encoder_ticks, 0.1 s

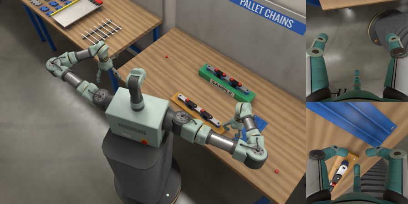R joints 76 105 -86 128 -122 95 18, 245 -497 915, 1 0 -100, -92 40 -1, 46, tips 0 -31 133, 27 15 133, -27 15 133. L joints 104 78 -92 131 -120 119 -76, 331 360 1010, 0 0 -100, 0 -100 0, 142, tips 0 82 147, 71 -41 147, -71 -41 147. Torso joints 359. Base. Camera -574 -346 2294, 51 23 -83, 35 -94 -4
2910,3241,1072,3499,661,3133,2254,46,0,-31,133,27,15,133,-27,15,133,3235,2932,1001,3543,678,3407,1180,142,0,82,147,71,-41,147,-71,-41,147,359,0,0,2048

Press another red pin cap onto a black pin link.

2885,3310,1056,3402,706,3076,2110,46,0,-32,132,27,15,133,-27,16,132,3234,2931,1000,3543,678,3406,1181,142,0,82,147,71,-41,147,-71,-41,147,359,0,0,2048
